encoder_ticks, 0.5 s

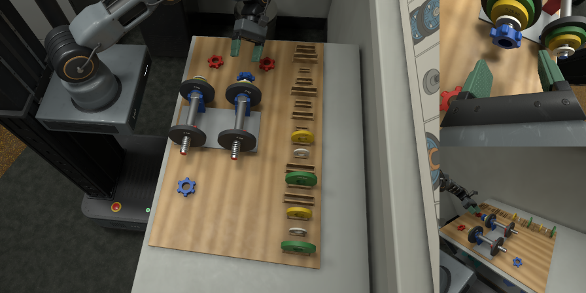R joints -37 66 64 -36 97 -72, 503 192 131, -13 -83 -54, -82 -22 53, 70. Torso joints 541. Base. Camera 575 -585 1006, -12 45 -89, 99 12 -7
1631,2799,2773,1633,3148,1225,70,541,0,0,2048

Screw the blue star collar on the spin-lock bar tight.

1621,2971,2653,1447,3304,836,70,541,0,0,2048
